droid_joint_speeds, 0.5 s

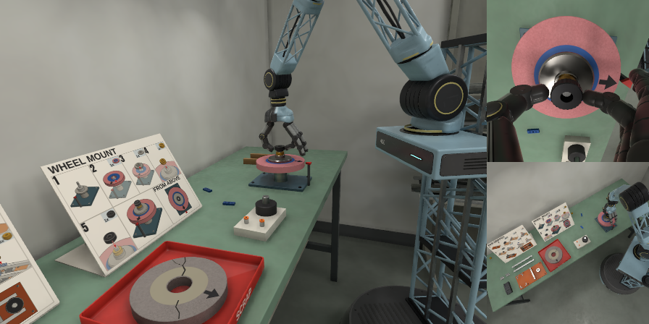R joints -8 29 -45 125 33 38 143, 502 -256 148, -1 0 -100, -92 40 1, 46, tips 0 -39 166, 30 97 175, 0 30 160, -30 98 175. Torso joints 557. Camera 636 943 439, 2 -96 -27, -100 0 -6

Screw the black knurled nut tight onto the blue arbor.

[0.37, -0.13, 0.45, 0.01, -0.36, -0.11, -1.52, 0.61, 0.000, 0.003, -0.009, 0.000, 0.032, -0.025, 0.000, 0.006, 0.010, 0.000, 0.031, -0.025, 0.000]
